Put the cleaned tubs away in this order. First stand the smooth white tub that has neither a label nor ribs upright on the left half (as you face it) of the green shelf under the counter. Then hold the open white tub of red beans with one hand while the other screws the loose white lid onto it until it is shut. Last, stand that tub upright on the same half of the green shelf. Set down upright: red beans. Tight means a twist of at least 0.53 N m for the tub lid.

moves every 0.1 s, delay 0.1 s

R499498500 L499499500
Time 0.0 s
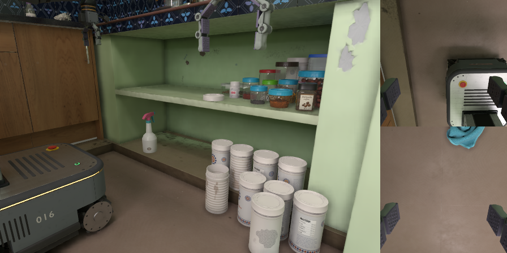C516 R517495363500600500576500434106e451391361 L381481547500600500576500435106e328432486

R502499505499502497500 L503499501500503497500
R507499512499505493500 L508498501500507492500
R512499521498508487500 L514497502501512488500
R516498528499510483500 L517496503501515484500
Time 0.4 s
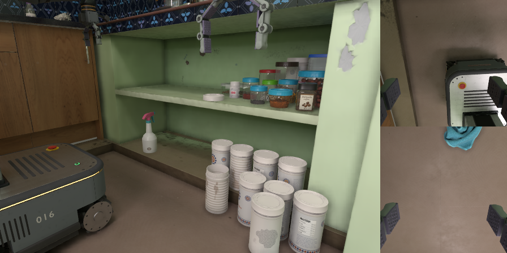C516 R520495366506600498572495431106e450391360 L383480547506600500571496430106e326432486

R518496532500511481500 L519496503501517483500
R518494533501512480500 L520495503501518482500
R517491533503512479500 L520495502501518482500
R515490531504511479500 L520494501502517481500
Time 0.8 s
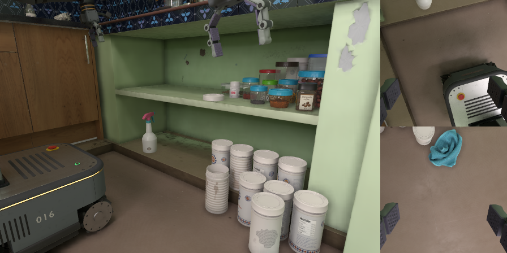C516 R526494376527596496560480423106e449389358 L390479548525597498554485417106e322432489

R514488530506510478500 L519494501502517481500
R513487529508509479500 L519494500502517481500
R513485527510509479500 L519493501502517481500
R512483526511508479500 L519492500502517481500
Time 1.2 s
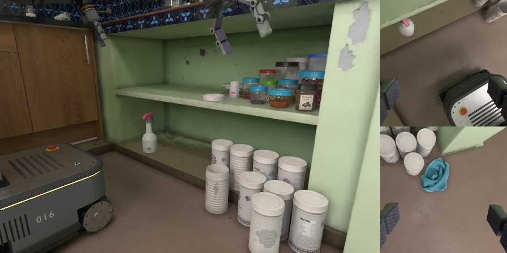C516 R530490386549587499545473415106e447389357 L397477548543590493533477408106e318431492

R511481524512507479500 L518491500503516481500
R510480523512506479500 L518491499503516480500
R510479521513505480500 L517491499503516480500
R509478520514505480500 L517491498503515480500
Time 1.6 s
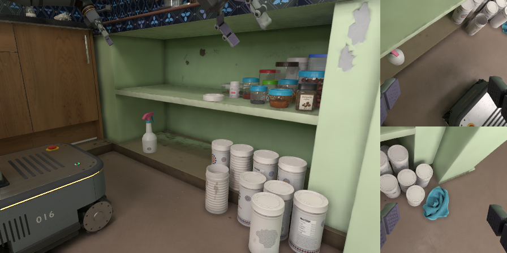C516 R534485393568573505532476409106e445389355 L403475548560579486510476403106e315430495

R508477519515504481500 L517490498503515480500
R508476517516503481500 L516489497503515480500
R507476516516502481500 L516489497504515480500
R506475514516501481500 L514489497504514479500
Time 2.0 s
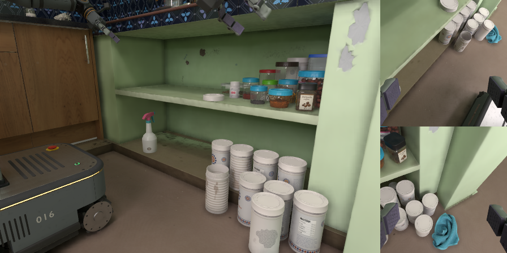C516 R537477400582556513525486404106e443391354 L409472547572565477488480403106e315429498

R505476512516501482500 L514488497504513479500
R503477510515500483500 L513488496504513479500
R502482507511500487500 L513488496504512479500
R501489504507500492500 L512488495504512479500
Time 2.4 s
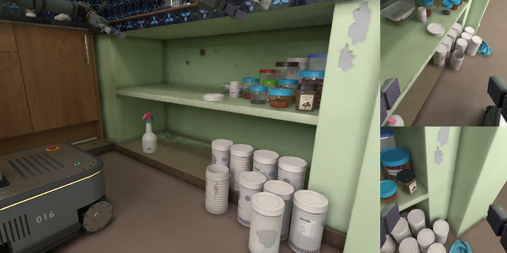C516 R539470403590538521523498403106e439395354 L414468546582548468469489405106e318429501

L511487495504511479500
L509488495504510480500
L506491496504507485500
hold
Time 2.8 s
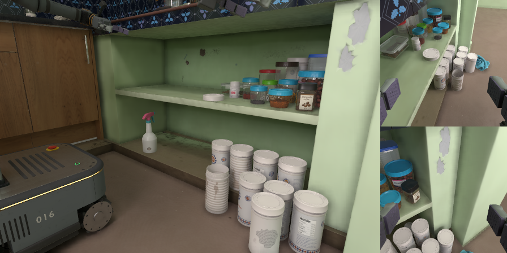C516 R539469404591534521523500403106e439395355 L417465545586531460457502410106e321428504

L501497499
hold
hold
hold
hold
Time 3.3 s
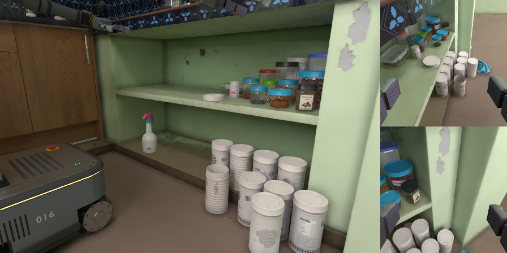C516 R539469404591534521523500403106e439396355 L418464544587529459456504410106e322428504

hold
R498497500 L498499499
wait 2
L498499500
hold
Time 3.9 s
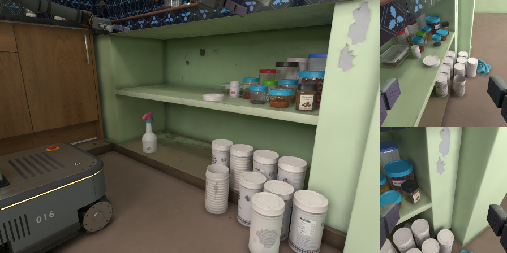C516 R539469404591534521523500403106e439395354 L418464544587529459456504410106e322428504

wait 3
R499500499 L499501500
R499503500e500506500 L499504500e502505501
R498508500e500510500 L499509500e502509501
R498512500e500514500 L499513500e501515501
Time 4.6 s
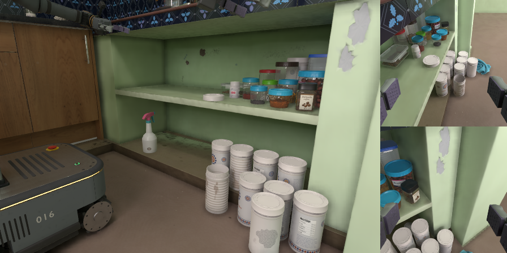C516 R539470404591534521523500403106e439396355 L418465544587529459456504410106e322429504

R499516500e500518500 L499517500e501518501
R499520500e500522500 L499520500e501522501
R499524500e499527501 L499525500e501525501
R499528500e498531502 L499528500e502526501
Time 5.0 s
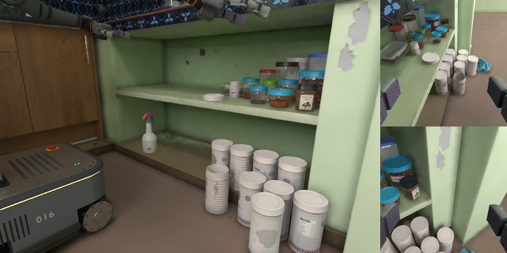C516 R539477404591534521523500403106e439403355 L418472544587529459456504410106e322436504

R499530500e496534503 L499531500e503526501
R499528500e497532502 L499528500e502526501
R499527499e498530502 L499527500e502526501
R499525499e500527501 L499525500e501526501
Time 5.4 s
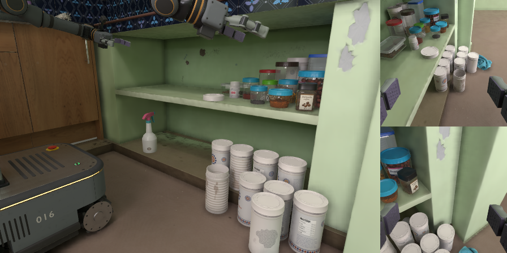C516 R539487404591534521523500403106e438413355 L418482544587529459456504410106e322444504

R499525499e500527501 L499526500e501526501
R499523500e501526500 L499525500e501526501
R499524500e500526500 L499525500e501526501
R499524500e501526500 L499524500e501526501
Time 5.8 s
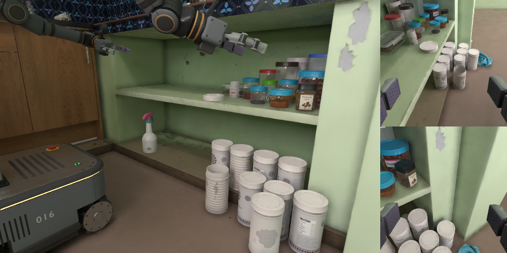C516 R539495404592534521523500403106e438422355 L418491544587529459456504410106e322453504

R499525500e500528501 L499525499e501526501
R499525500e500527501 L499525499e501526501
R499524500e500527500 L499525499e501526501
R499524500e500526500 L499525500e501526501
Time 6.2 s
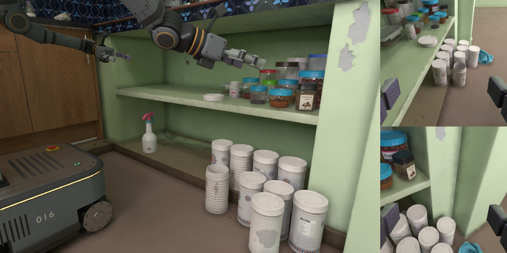C516 R539504404591534521523500403106e437431355 L418499544587529459456504410106e322461504

R499524500e501526500 L499525500e501526501
R499524500e501526500 L499525500e501526501
R499524500e500526500 L499525500e501526501
R499524500e500526500 L499525500e501526501
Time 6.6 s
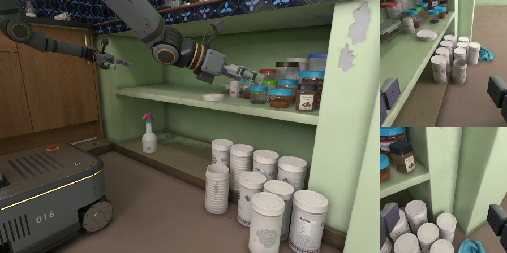C516 R539513404591534521523500403106e438439355 L418508544587529459456504410106e322470504

R500525499e500527500 L499525500e501526501
R500525499e500527500 L499525500e501526501
R500525500e500527500 L499525500e501526501
R499524500e500526500 L499525500e501526501
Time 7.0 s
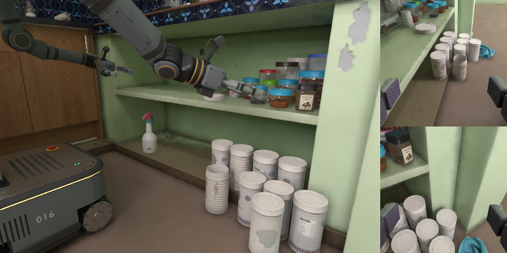C516 R539521404591534521523500403106e437448355 L417516544587529459456504410106e322478504

R499524500e500526500 L499525500e501526501
R499524500e500526500 L499525500e501526501
R499524500e500526500 L500525500e501526501
R499524500e500526500 L500524500e501526501
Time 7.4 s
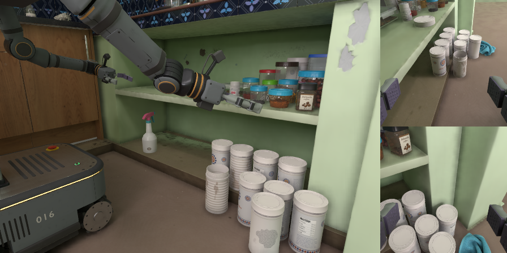C516 R539530404591534521523500403106e437456355 L417525544587529459456504410106e322487504

R499524500e500526500 L500524500e501526501
R499523500e501525500 L499524500e500526501
R499524500e500527500 L499525500e501526501
R499524500e500526500 L499525500e500526501
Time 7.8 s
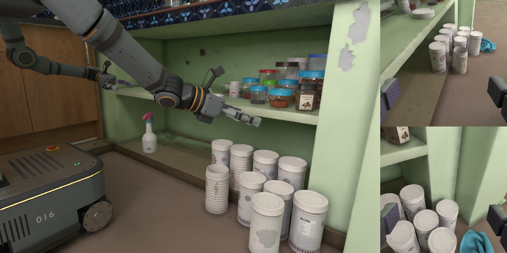C516 R539538404591534521523500403106e438465355 L418533544587529459456504410106e322495504

R500525500e500527500 L499525499e501526501
R500525500e500527500 L499525499e501526501
R500525500e500527500 L499525499e501526501
R499524500e500526500 L499525500e501526501
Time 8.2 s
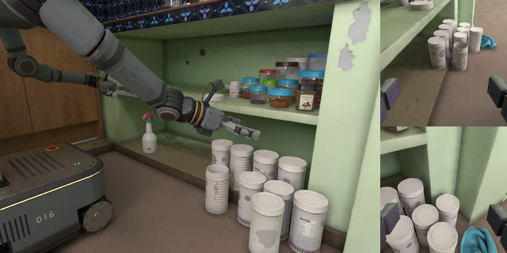C516 R539547404591534521523500403106e438473355 L417542544587529459456504410106e322504504

R499523500e501525499 L499524500e501526501
R499523500e501525499 L499524500e501526501
R499524499e500526500 L500525500e501526501
R499524499e500526500 L500525500e501526501
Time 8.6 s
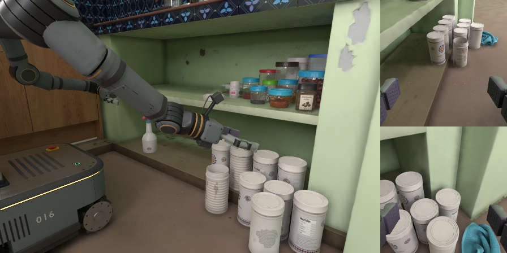C516 R539555404591534521523500403106e438482355 L417550544587529459456504410106e322513504

R500524499e500526500 L500525500e501526501
R500524500e500526500 L499524500e500526501
R500523500e501525499 L499523500e500526501
R499520500e503521498 L499521500e499526500
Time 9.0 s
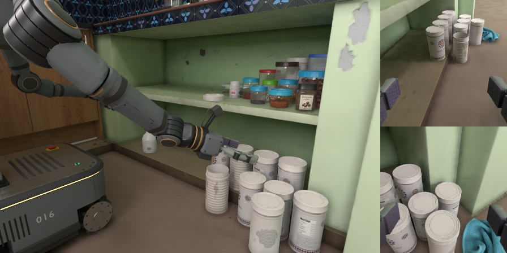C516 R539564404591534521523500403106e438490355 L417559544587529459456504410106e322521504

R499516500e504516497 L500517500e499524500
R499512500e503512498 L499512500e499518500
R500507501e502509499 L499508500e500511501
L499504500
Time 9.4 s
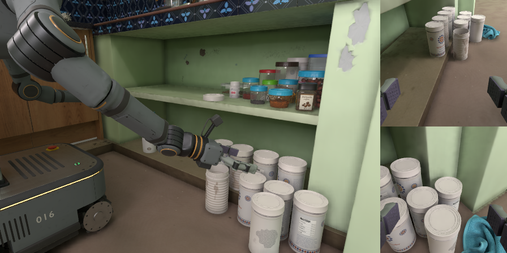C516 R539569404591534521523500403106e439494354 L417563544587529459456504410106e322528504

hold
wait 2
R499500499
R499503499e500505500 L500503500e501504501
R499509500e500511500 L500509500e501510501
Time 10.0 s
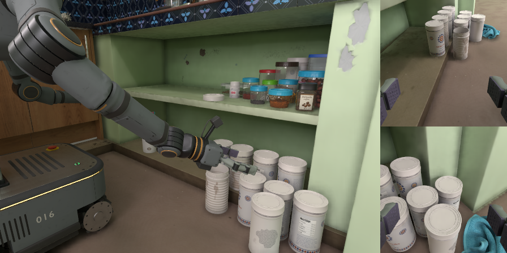C516 R539569404591534521523500403106e439495354 L417564544587529459456504410106e322528504

R500516500e500519500 L500517500e501518501
R500524500e498527501 L499525499e501523501
R500530500e495534503 L499531499e503525501
R499530500e496534503 L499531500e502526501
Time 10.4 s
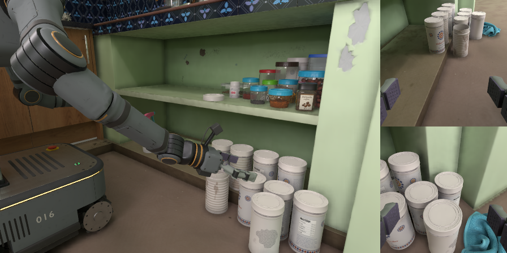C516 R539576404591534521523500403106e438503355 L417571544587529459456504410106e322535504

R499528500e498531502 L500528500e502526501
R499526500e499528500 L500526500e501526501
R499524500e500526500 L500524500e500526501
R500524500e500526500 L499525500e501526501
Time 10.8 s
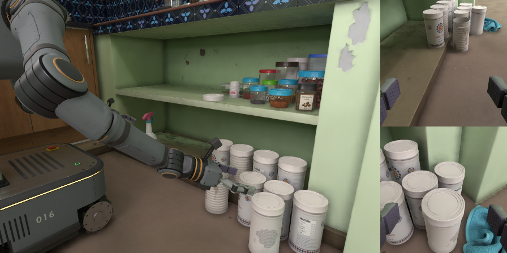C516 R538586404591534521523500403106e437513355 L418581544587529459456504410106e322543504

R500523500e501525500 L499524500e500526501
R500524500e500526500 L499525500e500526501
R500524500e500526500 L500525500e501526501
R499524500e500526500 L500525500e501526501
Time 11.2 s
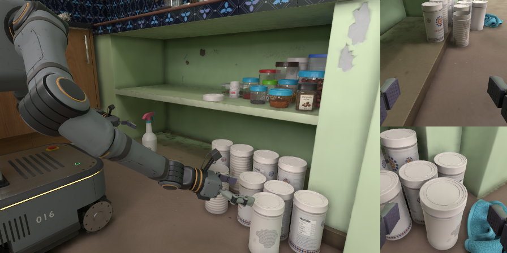C516 R539594404591534521523500403106e438521355 L417589544587529459456504410106e322552504

R500525499e500527500 L500525500e501526501
R499524499e500526500 L499525500e500526501
R500524499e500526500 L499524500e500526501
R500523500e501524499 L499524500e500526501
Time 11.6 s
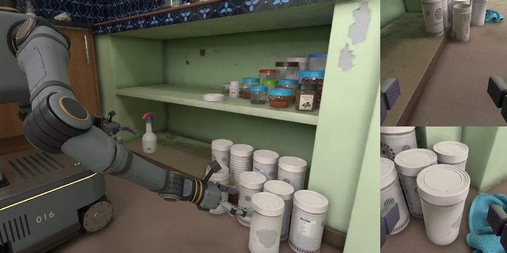C516 R538603404591534521523500403106e438529355 L417598544587529459456504410106e322560504

R500520500e503521498 L500520500e499527500
R500514500e505514497 L500515500e499523500
hold
hold
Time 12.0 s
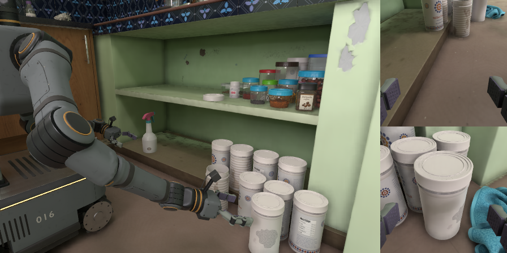C516 R539609404591534521523500403106e439534354 L417604544587529459456504410106e322568504

hold
hold
R509503502
R519507505
R532512508
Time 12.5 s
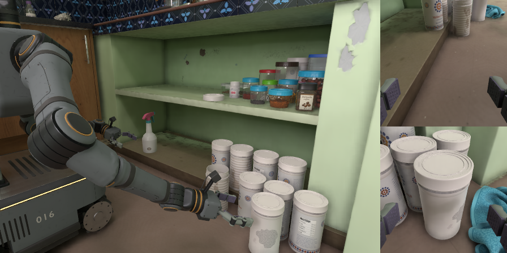C516 R540609404591534521523500403106e439537356 L417604544587529459456504410106e322568504

R539516510
R539516510
R535514509
R529511507
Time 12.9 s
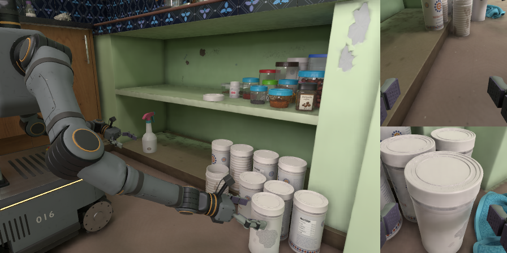C516 R552614407592534522523500403106e440549369 L417604544587529459456504410106e322568504

R524509506
R515506504
hold
R502500500
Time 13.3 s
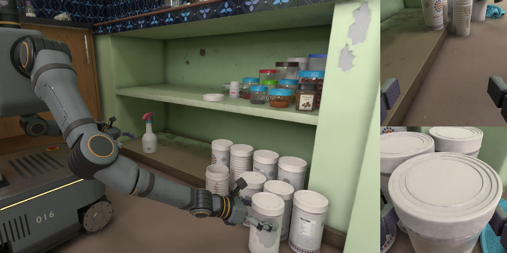C516 R560617409591534522523500403106e444552377 L417604544587529459456504410106e322568504

R501499499500500500460
R500499499500500500460
R500499500500500500460
R500498500500500500460
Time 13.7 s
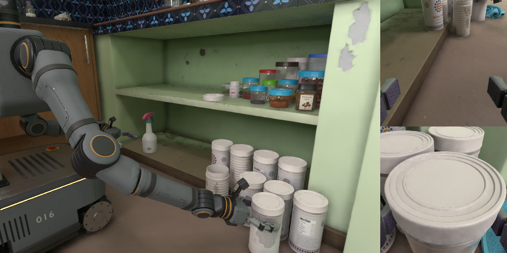C516 R560618409591534522523500403100e444552377 L417604544587529459456504410106e322568504

R500498500500500500460
R500498500500500500490
R499497500500500499490
R499492499500500499490
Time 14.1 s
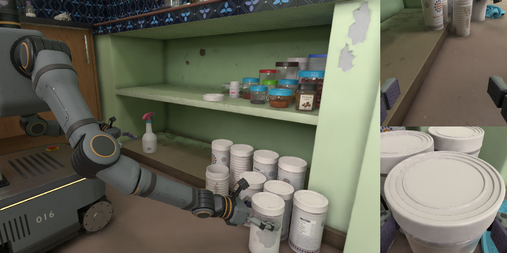C516 R560617409591534522523500403092e444552377 L417604544587529459456504410106e322568504

R498485497
R497474495
R495467495
R495468495
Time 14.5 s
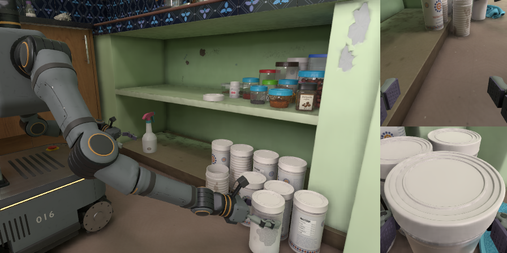C516 R559613408592534521523500403092e443548370 L417604544587529459456504410106e322568504

R495474497
R497484498500500500500
hold
hold
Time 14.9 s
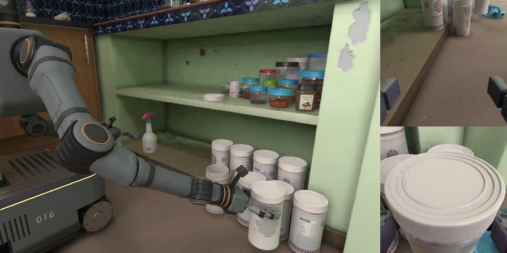C516 R558605407591534522523500403092e445541364 L417604544587529459456504410106e322568504

R500498500
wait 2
R496489501499505498500
R491478502498510497500
R485464505496516496500
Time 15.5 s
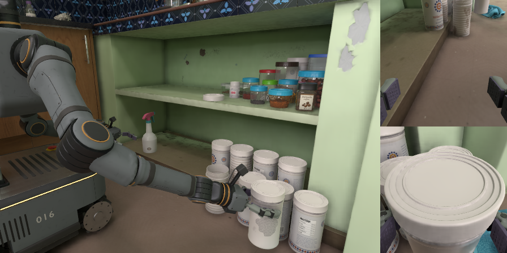C516 R558604407592533519521500402092e444540363 L417604544587529459456504410106e322568504

R482456509495520497500
R480448516494521499500
R480443523494520501500
R479440530495516502500
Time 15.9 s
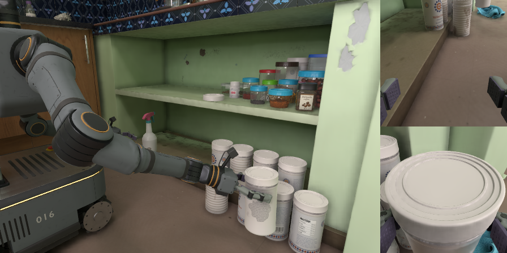C516 R552590410595531497499494400092e448534360 L417604544587529459456504410106e322568504

R480441536496511503500
R480446543497505504500
R480452550499500504500
R479461557501494505500
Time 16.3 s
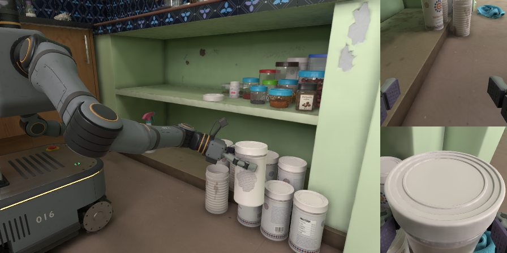C516 R545572422592535485488489401092e452534364 L417604544587529459456504410106e322568504

R479468563503489505500
R478477566503485505500
R476484568503482505500
R473491568503480506500
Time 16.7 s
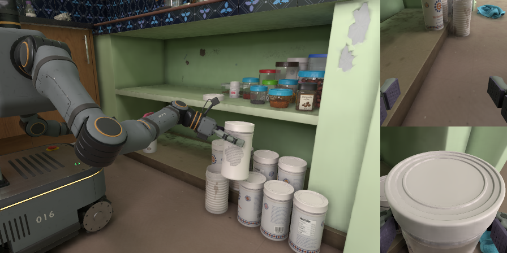C516 R538562442591541496500490400092e449546374 L417604544587529459456504410106e322568504

R469496567502479507500
R465502564500478508500
R461506560499477508500
R459510555498476508500
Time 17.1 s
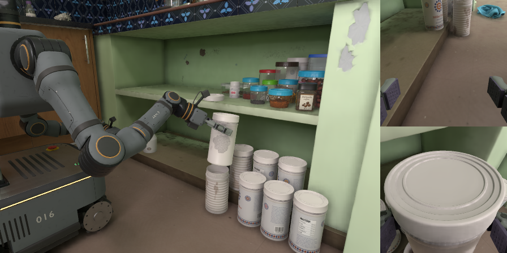C516 R528561464586549517523492403092e442558387 L417604544587529459456504410106e322568504

R459511552498476509500
R461512550498476509500
R463511549498476509500
R462509547499476508500
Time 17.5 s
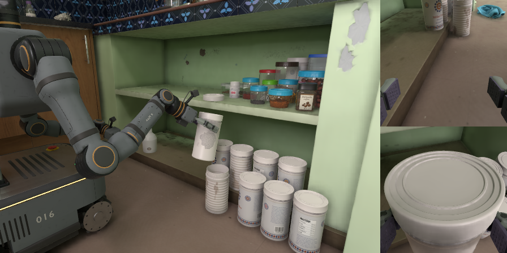C516 R515565481574557536548493413092e434565397 L417604544587529459456504410106e322568504

R459506544500476507500
R454500539501476506500
R449494534501475505500
R447481527502477504500
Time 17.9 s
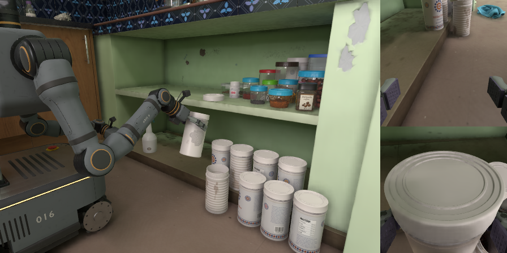C516 R502567496557562554570497429092e428568405 L417604544587529459456504410106e322568504

R447467521503480503500
R452453516504484502500
R458444514505487501500
R466438515505489501500
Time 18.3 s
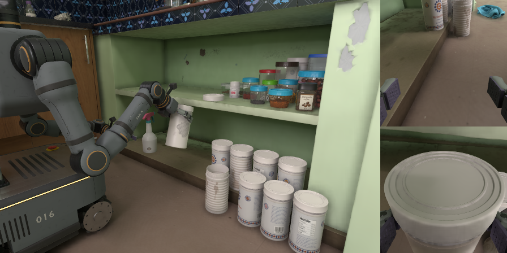C516 R485556503542562566584501446092e424569412 L417604544587529459456504410106e322568504

R471436517506491501500
R478434522506493501500
R483435527507495500500
R490437534507497500500
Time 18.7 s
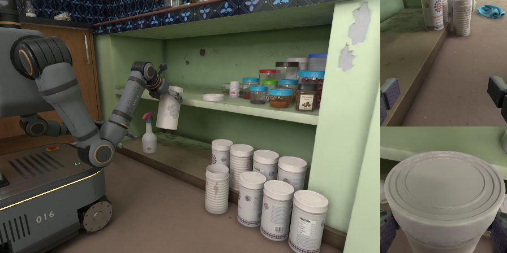C516 R476535509535557574589504455092e425566431 L417604544587529459456504410106e322568504

R497440540508498499500
R506445545508499497500
R514450549508499496500
R521456552508500494500
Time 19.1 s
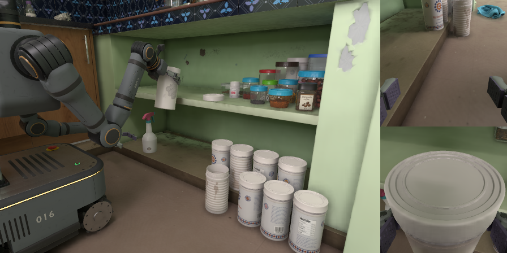C516 R475516522534551579590507458092e425555452 L417604544587529459456504410106e322568504

R526461554508501493500
R531471555508502492500
R534482556508502492500
R534493551507502493500
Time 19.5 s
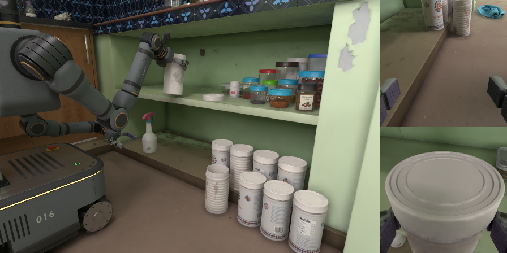C516 R484504540537542583591503458092e430545461 L417604544587529459456504410106e322568504

R530500544506502494500
R522507530
R514513518503501497500
R507518507
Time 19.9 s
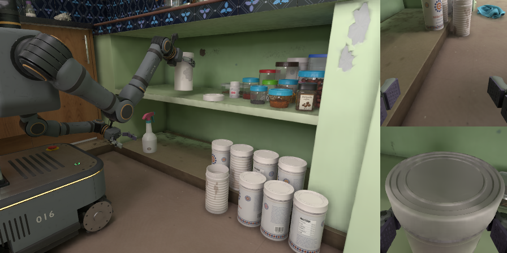C516 R493504555541535584590500457092e432541463 L417604544587529459456504410106e322568504

R503519502
R501514499
hold
hold
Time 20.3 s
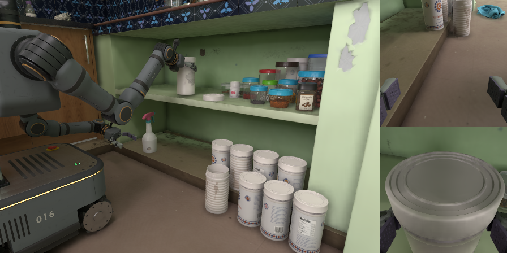C516 R494510556541534585590500456092e431544461 L417604544587529459456504410106e322568504

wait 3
R501500499
R502501499
hold
hold
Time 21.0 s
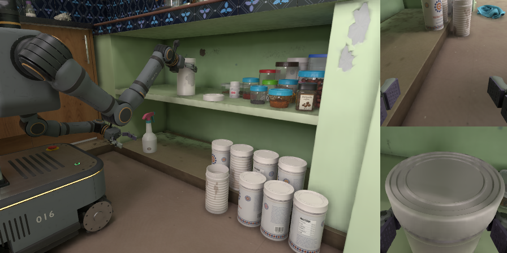C516 R494510556541533585590500456092e431544461 L417604544587529459456504410106e322568504

hold
R500501500499500500514
hold
hold
hold
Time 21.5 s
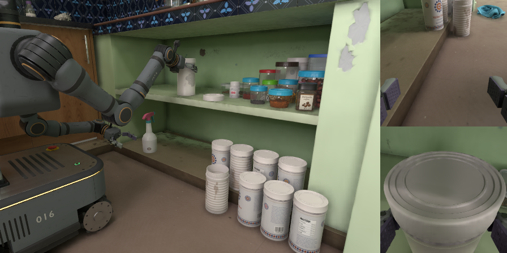C516 R494511556541534585590500457100e431544461 L417604544587529459456504410106e322568504

hold
R500498499
R499498497
R495497489
R490495479
